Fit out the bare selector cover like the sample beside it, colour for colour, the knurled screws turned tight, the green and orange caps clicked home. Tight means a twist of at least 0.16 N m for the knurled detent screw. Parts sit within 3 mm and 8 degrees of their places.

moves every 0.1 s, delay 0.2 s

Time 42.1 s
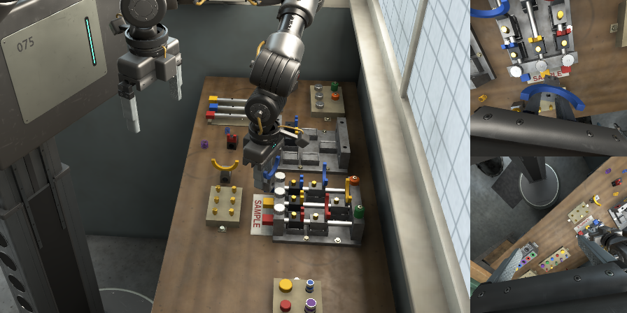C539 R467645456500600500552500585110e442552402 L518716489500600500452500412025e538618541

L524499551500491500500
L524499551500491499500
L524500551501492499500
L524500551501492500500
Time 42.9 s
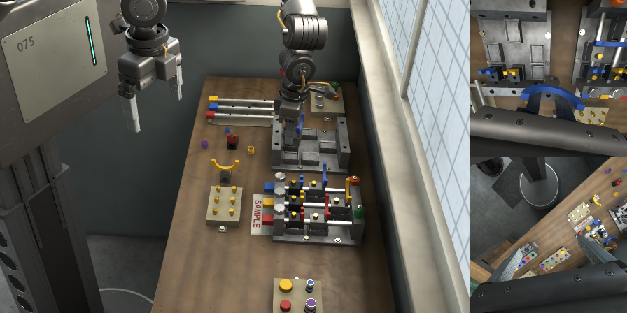C539 R467646456500600500552500585110e442552402 L538716534500600500476500403025e524617584

L524503550501492500500
L522514545500493500500
L519525539500493499500
L512532526
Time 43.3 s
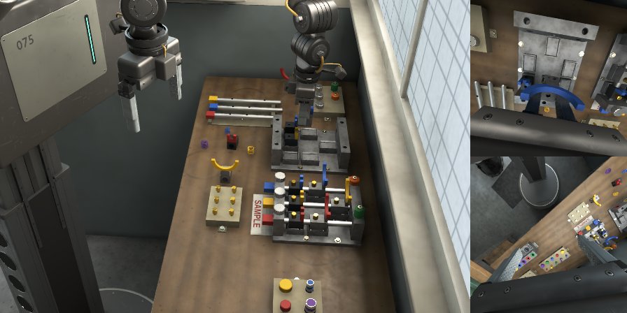C539 R467645456500600500552500585110e442551402 L547717555499600500488500401025e516617596

L506530512
L502519502
hold
hold
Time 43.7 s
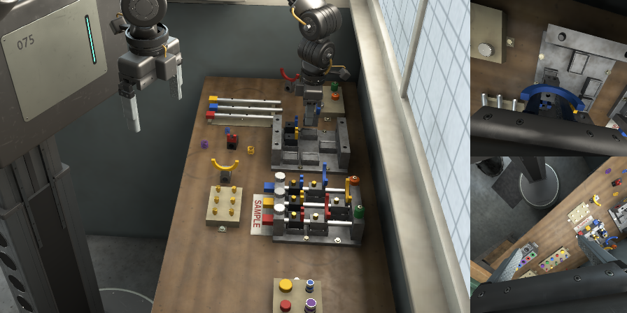C539 R467645456500600500552500585110e442551402 L553728566500600500494500400025e515621596

hold
L499499500500499500500
hold
hold
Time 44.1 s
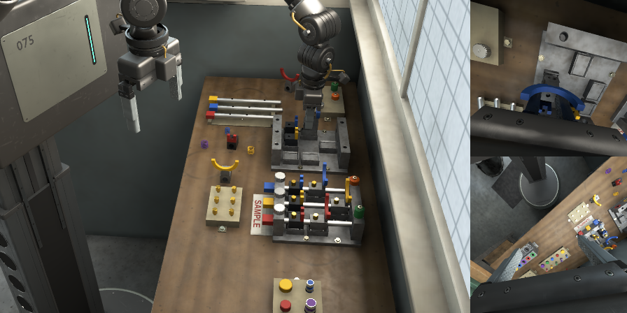C539 R467645456500600500552500585110e442551402 L553730566500600500494500400025e516621596

L499506499
L498511499500500501500
L498512500
L499508500
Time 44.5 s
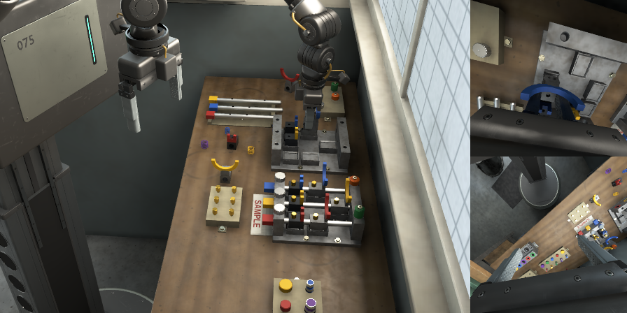C539 R467646456500600500552500585110e442551402 L553731566500600500495500400025e516622596

hold
hold
hold
L500500500500500500513
